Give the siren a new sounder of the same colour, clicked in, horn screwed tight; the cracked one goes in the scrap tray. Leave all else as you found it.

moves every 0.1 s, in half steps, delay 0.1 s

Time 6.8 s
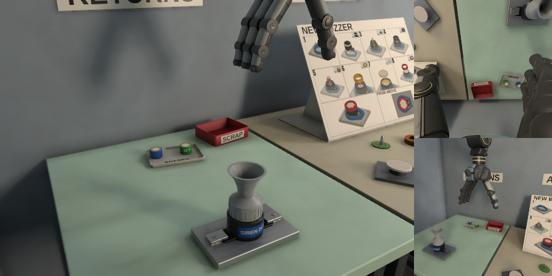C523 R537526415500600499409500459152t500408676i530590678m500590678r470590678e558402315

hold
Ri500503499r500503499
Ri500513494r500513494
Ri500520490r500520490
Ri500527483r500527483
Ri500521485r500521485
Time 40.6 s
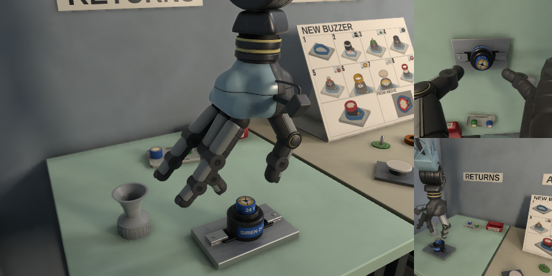C523 R514564368496600498409496460069t500453675i530613667m500545678r470625657e584412325

R498518498t500502500i500512490m500498500
R498536498t500505500m500495500
R498542500t500509500m500492500
R500536500t500511500m500490500
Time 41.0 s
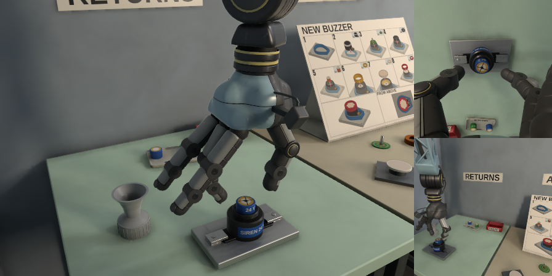C523 R514569368496600498409496459064t500455676i530621660m500542678r470625657e583414328

R500526500t500512500m500489500
R500516500t500511500m500488500
Rt500512500i500502498m500489500
Rt500511500m500489500
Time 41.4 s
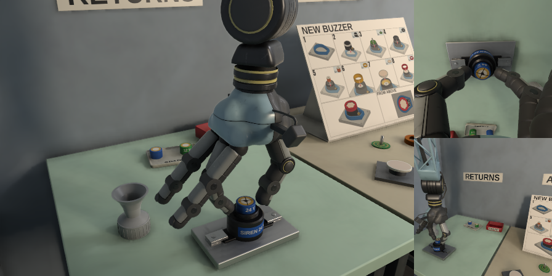C523 R514574368496600498409496459037t500468676i530623659m500529678r470625657e581416333

Rt500503499m500495499r500499501
Rt500510496i500499500m500484494r500495505
Rt500520492i500496503m500469486r500493506
Rt500527488i500494505m500461479r500493506
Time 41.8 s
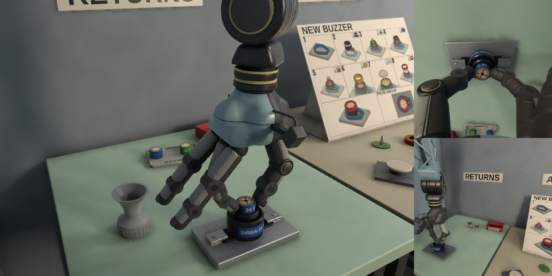C523 R514574368496600498409496459025t500474675i530619662m500522677r470622659e581416333

Ri500494504m500462480r500492506
Rt500528488i500495503m500460479r500492506
R500498500i500496502r500492506
R500494500r500492505
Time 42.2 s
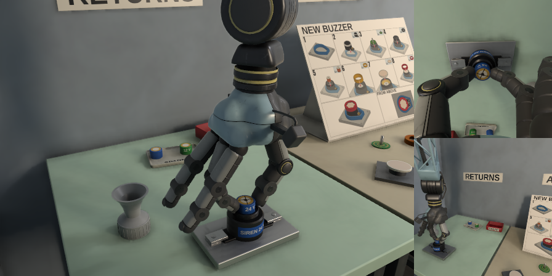C523 R514574368496600498409496459023t500475675i530607671m500522677r470613667e581416333

R500490500i500503498r500492505
R500488502
R500478514500502500500t500527489r500494503
R499468530
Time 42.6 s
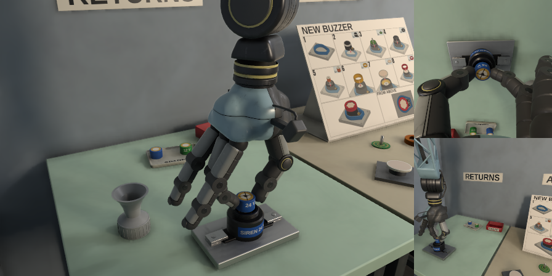C523 R514572368496600498409496459023t500475675i530604673m500522677r470604672e582415331

R498474562500504500500r500496502e518516516
R494486594500506500500i500503498r500495502e519534544
R495496614500508500500e514544558
R495498616500508500500e506546562
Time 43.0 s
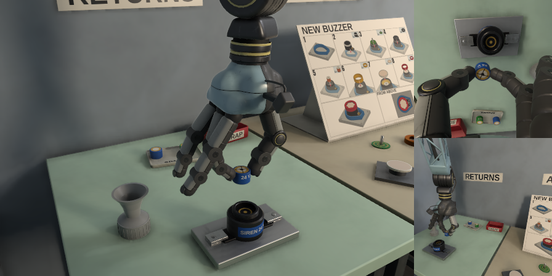C523 R513567384496600498407496463023t500475675i530605672m500522677r470598675e585418334

R495500618500510500500r500497501e502546562
R495500620502510500500e496548560
R495500618502508498500e492550558
R495500618502508498500
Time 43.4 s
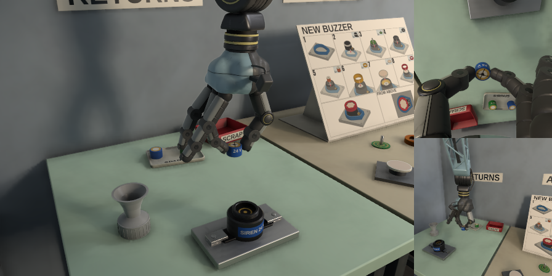C523 R512567409496600498405495469023t500475675i530605672m500522677r470594676e586429348

R493500620502508500500
R495500620502508500500
R495500618502508500500e479556555
R495502618504508500500e475560557
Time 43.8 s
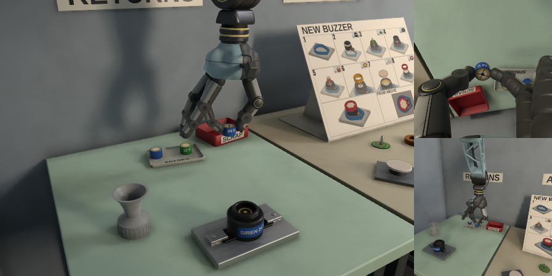C523 R510567434496600497403495475023t500475675i530605672m500522677r470594676e583440360

R495502620504508500500e469560555
R493500618502508498500e463562553
R493506608502508498500e461564549
R494512594504508500500
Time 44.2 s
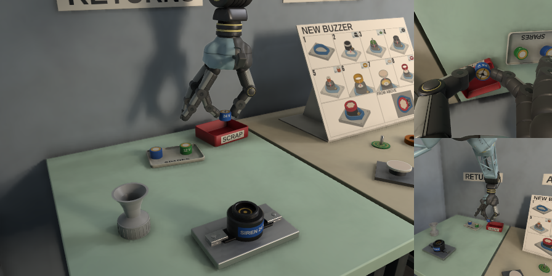C523 R509567459496600498402496480023t500475675i530605672m500522677r470594676e577454372

R496522568504506500500
R499526542
R499520520502502500500
R498506506
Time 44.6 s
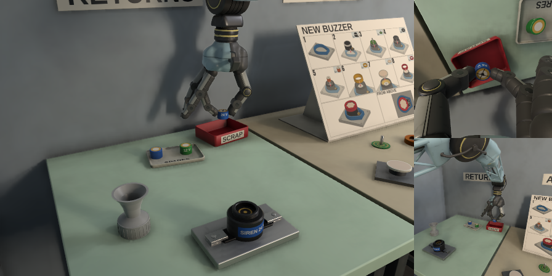C523 R509572472496600498401496484023t500475675i530605672m500522677r470594676e571466380

hold
hold
R500518502502494500500
R500538504502488500500
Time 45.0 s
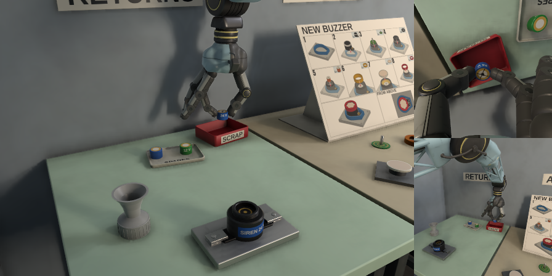C523 R508572472496600499401496484023t500475675i530605672m500522677r470594676e570466380

R500552504500488500500
R500548504500490500500
R500538502
R500524500
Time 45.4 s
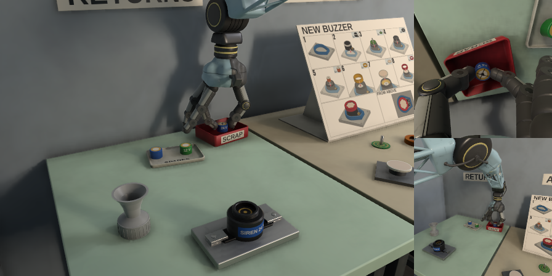C523 R508583473496600499403496476023t500475675i530605672m500522677r470594676e570471383

R500512500
hold
R500500500
hold
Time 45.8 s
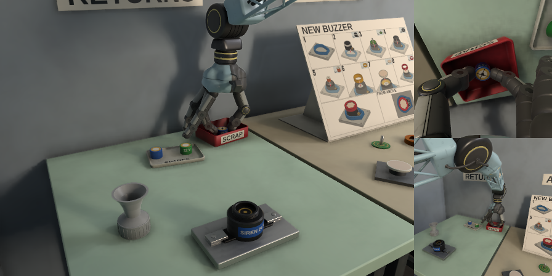C523 R508585473496600499403496476023t500475675i530605672m500522677r470594676e570473384

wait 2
Rt500514495i500502499m500479492
R500500500500498500500t500500499i500501500m500499500
Rt500499500m500501500
R500500500500500500500
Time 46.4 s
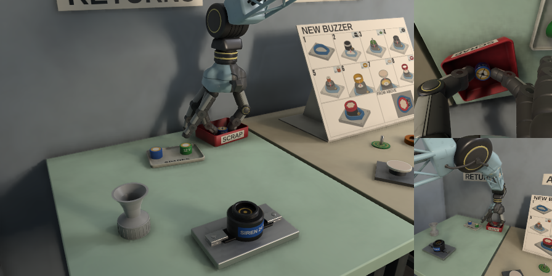C523 R508585473496600499403496475026t500474675i530606672m500523677r470594676e570473384

Rt500499500
Ri500501499m500500499r500502499
Rt500496500i500502499m500504500
Rt500496500
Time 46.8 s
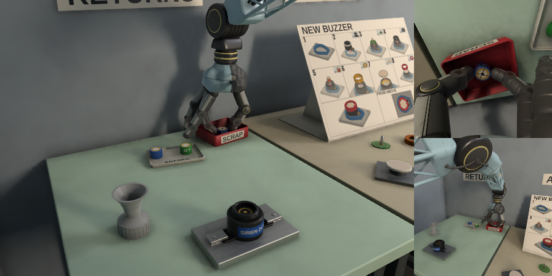C523 R508585473496600499403496475029t500472675i530603673m500525677r470595676e570473384

R500496500t500498500i500506496m500502500r500505498e504502500
R500476500t500495500i500512492m500505500r500516491e504492496
R496456496500498500500t500492501i500509494m500508501r500520488e502480492
R469448475500486498500t500489501i500514489m500511501r500519487e494468488
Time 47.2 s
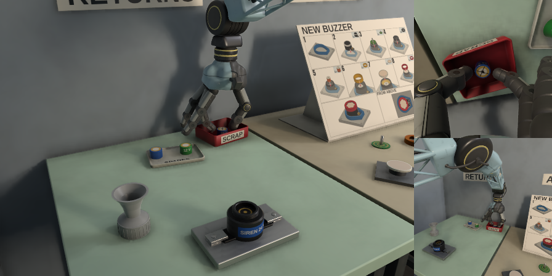C523 R508582473496600499403495475038t500468675i530609670m500530677r470605671e570473383

R439458452500472498500t500488501i500510492m500512501r500514490
R414476436500464500500t500492500i500506495
R408490428500462500500i500505496r500505496
R404498427498460500500i500505496e472486497
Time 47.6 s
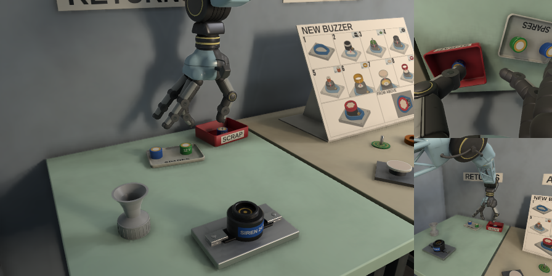C523 R495574463496600499410496456062t500456676i530616664m500542678r470623659e568466381

R404500425498460500500e470494501
R412500430498464500500i500505496r500501499e470494501
R422500438500468500500i500505495e470494501
R437502452500474500500i500504496
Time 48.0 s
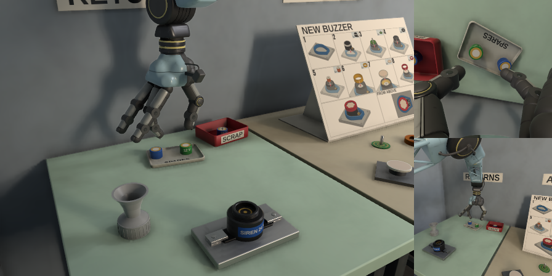C523 R478574449497600498424496435064t500455676i530621661m500543678r470624657e561463380

R455504465498480500500i500504496
R476502483498490502500i500503497
hold
R502500500
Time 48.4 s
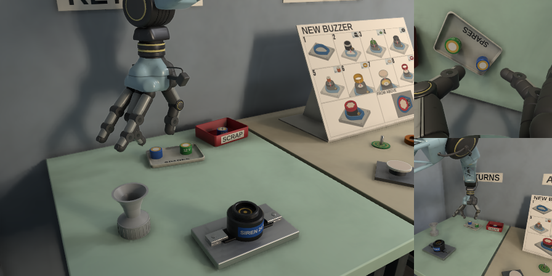C523 R467575441497600497435496424064t500455676i530620661m500543678r470625657e556462381

R502500500500500500500i500503497
R500502500500502500500t500502500i500505495m500498500
R498518500500516500500t500505500i500505495m500495500
R496534500500528500500t500509500m500491500
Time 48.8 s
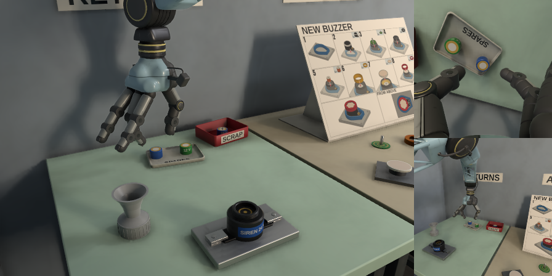C523 R468575441497600497433496426063t500456676i530619662m500542678r470625657e557462381

R494538500500524500500t500511500m500489500
R496532500500514500500t500512500m500488500
R498522500500506500500t500512500m500488500
R500514500t500512500m500489500
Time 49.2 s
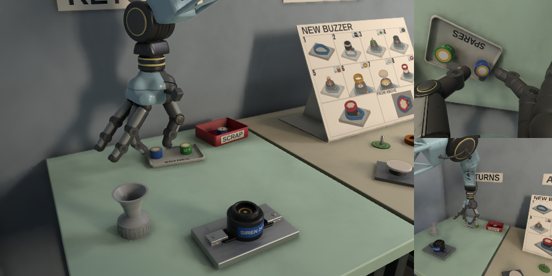C523 R467583441497600497423496437038t500467676i530619662m500529678r470625657e554464382

Rt500504499m500494498r500499501
Rt500512496i500502498m500481493r500495505
Rt500521491i500499501m500466484r500493506
Rt500528487i500496503m500459478r500493506
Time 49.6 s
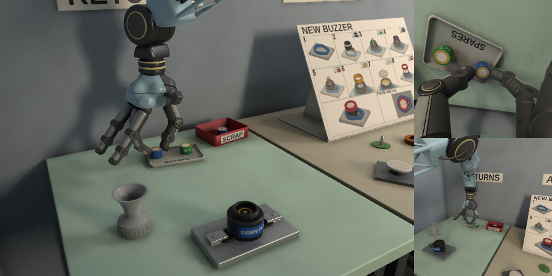C523 R467584441497600497423496437024t500474675i530618663m500522677r470622659e553465382

Ri500495504m500460479r500492506
R500496500t500528488i500494504m500460479r500492506
R500476500i500496503r500492506e508492496
R502452496i500497502r500492505e514478488
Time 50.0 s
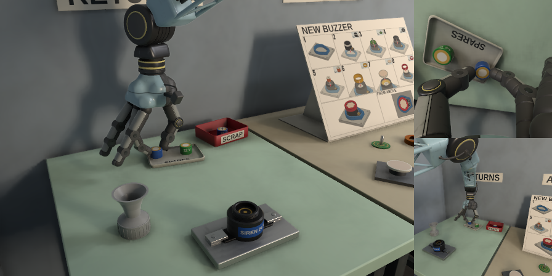C523 R467583441497600497423496437023t500475675i530611668m500521677r470613667e554465382

R513428480i500496502r500492505e523452473
R527418459500498500500i500498501e537434461
R544438431i500497502r500494503e553428453
R558470408500496500500i500495503e561432448
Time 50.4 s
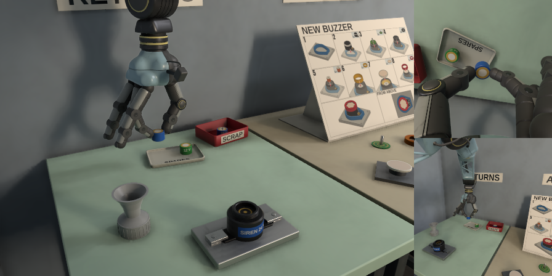C523 R469571437497600498423496436023t500475675i530607671m500521677r470605672e558456377

R563492398i500496502r500496502e563438446
R565496396498496500500i500498501r500496502
R565500396i500498501r500496502
R565500396498496500500i500497501
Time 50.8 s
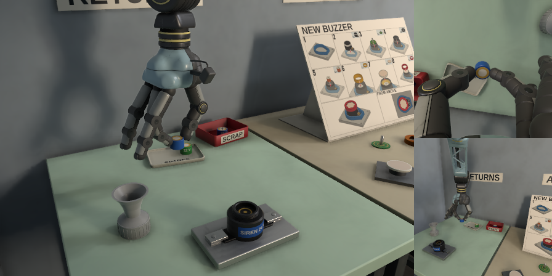C523 R484567414497600498425497434023t500475675i530603673m500521677r470599675e571442365

R565500396e550452437
R567500396498496500500i500497501r500498501e548456437
R567500396i500496502e544454433
R563500396498496500500e538454429
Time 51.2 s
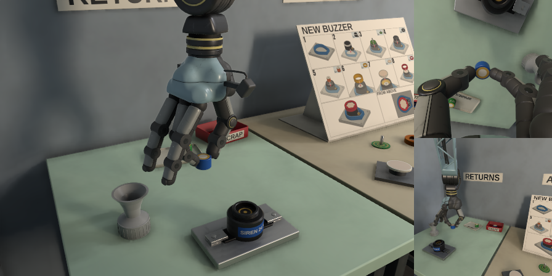C523 R498567392497600499427497432023t500475675i530599674m500521677r470596676e581430351

R559502402i500496502
R554500415496498500500
R542500433
R531500451498498500500
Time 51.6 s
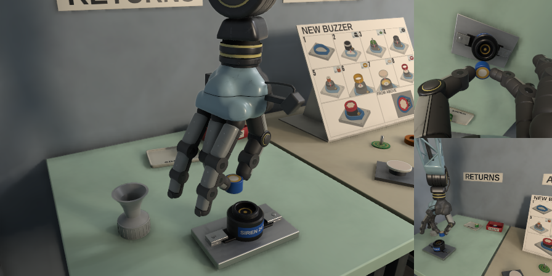C523 R510567373497600498428496431023t500475675i530595676m500521677r470595676e588420335

R515500474
hold
hold
hold
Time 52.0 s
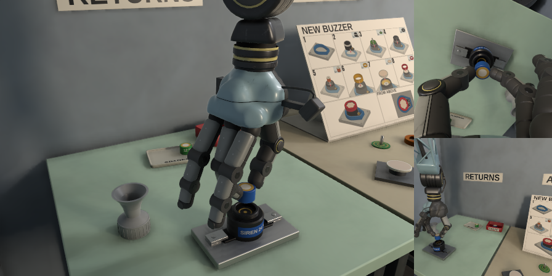C523 R513567368497600498428496430023t500475675i530595677m500521677r470595676e589417330

R502512500
R504522500
R502522500
R500516500
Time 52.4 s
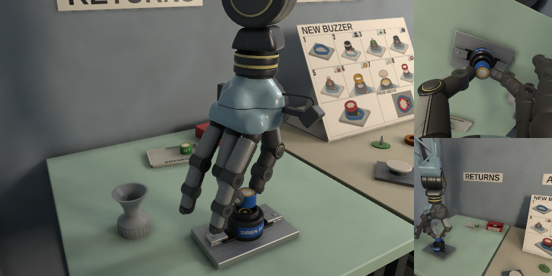C523 R514569368497600497428496431023t500475675i530595677m500521677r470595676e589418332

R500514500
R500514500e500508514
R500516500e498510516
R500518500500494498500e498512518
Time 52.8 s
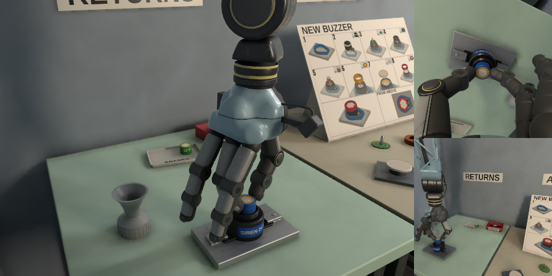C523 R514573368497600497428496431023t500475675i530595677m500521677r470595676e588420335

R500522500500462498500
R502526500500438500500
R502528500500484502500
R502526498500542500500
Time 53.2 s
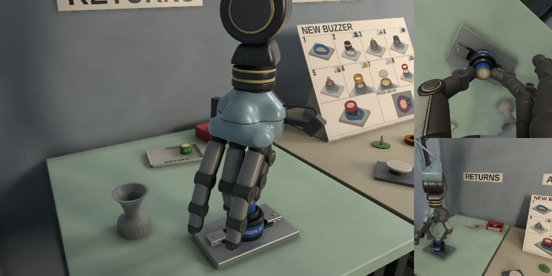C523 R514574368497600497447496415023t500476674i530595677m500523676r470595676e591423338

R500514498498544498500
R502502498498520500500e496496494
R502500498
hold
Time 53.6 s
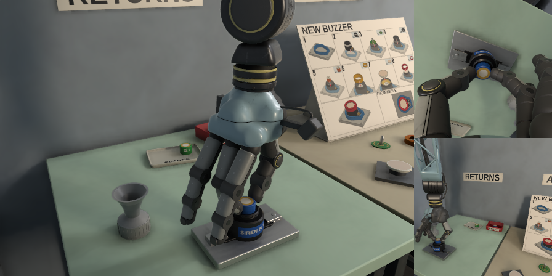C523 R514574368497600497429496430023t500476674i530595677m500523677r470595676e588421336

hold
hold
R500500498
R500496498
hold
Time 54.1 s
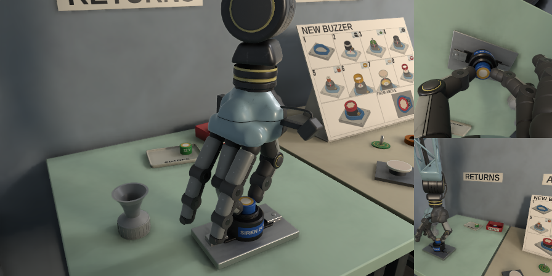C523 R514573368497600497428496430023t500476674i530595677m500522677r470595676e588421336

hold
R502500500t500521492m500468486
R502504498t500507498m500488497
Rt500499500m500499500
Rm500501500
hold
Rt500499500
Rt500497500m500502500
R500500500t500492500i500510495m500508500r500510495
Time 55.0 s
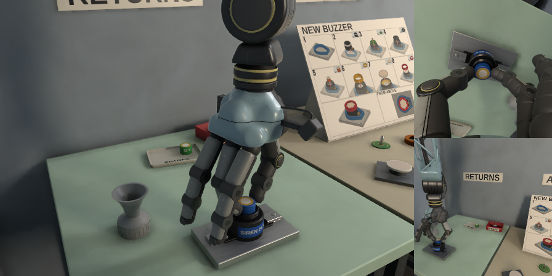C523 R514574368497600497428496430028t500473675i530595677m500524677r470595676e588421336

R500480500500498500500t500487500i500517491m500513500r500517490
R494460502500492500500t500486501i500522486m500513501r500517490
R464452503502476498500t500487501i500518487m500512501r500515489
R428458508502460498500t500488500i500512491m500511500r500513490e485510526
